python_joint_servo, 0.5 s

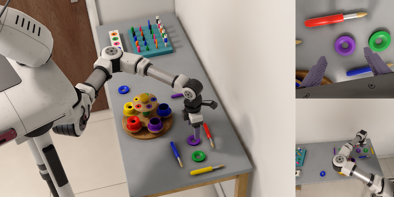R joints -40 91 98 107 91 82 -46, 709 -107 76, 0 0 -100, -35 -94 1, 76. Torso joints 625. Base. Camera -9 -1046 1334, 36 65 -67, 83 -55 -10
arm.servo_j([-0.706, 1.597, 1.711, 1.871, 1.582, 1.426, -0.803])
arm.gripper.move(0.076)
torso.move(0.625)
base.move(0.000, 0.000, 0.000)

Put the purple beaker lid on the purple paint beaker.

arm.servo_j([-0.697, 1.573, 1.741, 1.859, 1.617, 1.397, -0.783])
